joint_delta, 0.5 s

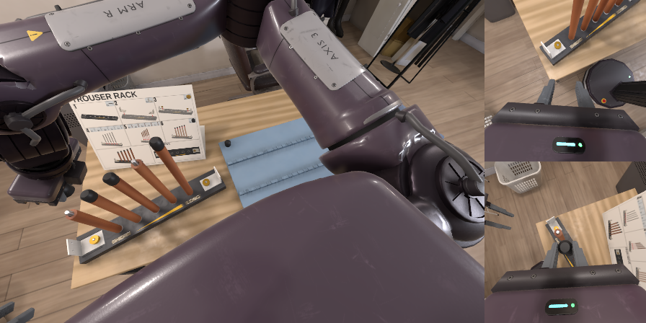R joints 108 1 -93 96 -62 0 129, 429 199 333, 24 43 -87, 87 -50 0, 27. L joints 101 126 -108 125 -66 11 45, 300 415 191, 35 -36 -87, -71 -71 0, 41. Torso joints 719. Base. Head -33 60. Camera 109 -33 693, 42 -27 -87, -54 -84 0

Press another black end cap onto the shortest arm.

R451394440394559462483474 L500500500502500499501500 B500500500 E500500
